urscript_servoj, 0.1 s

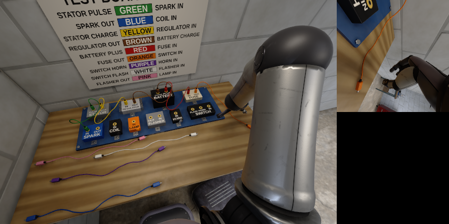R joints 137 16 -23 109 54 32 -78, 448 -474 108, -25 -62 -75, 92 -38 1, 14, tips 13 21 105, 13 59 105, 6 36 62, -8 34 55. Torso joints 801. Base. Head -14 52. Camera 124 -21 617, 60 -15 -78, -25 -97 0
servoj([2.3856, 0.2879, -0.3972, 1.8973, 0.9364, 0.5618, -1.3568])
rq_move(210)
set_thumb([0.013, 0.021, 0.105])
set_index([0.013, 0.059, 0.105])
set_middle([0.006, 0.036, 0.062])
set_ring([-0.008, 0.034, 0.055])
set_torso([0.801])
set_base([0.000, 0.000, 0.0000])
set_head([-0.2478, 0.8990])

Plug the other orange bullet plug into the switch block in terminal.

servoj([2.2785, 0.2698, -0.4198, 1.7682, 1.4137, 0.5935, -1.5387])
rq_move(211)
set_thumb([0.013, 0.020, 0.105])
set_index([0.013, 0.058, 0.106])
set_middle([0.006, 0.036, 0.061])
set_base([0.000, 0.000, 0.0001])
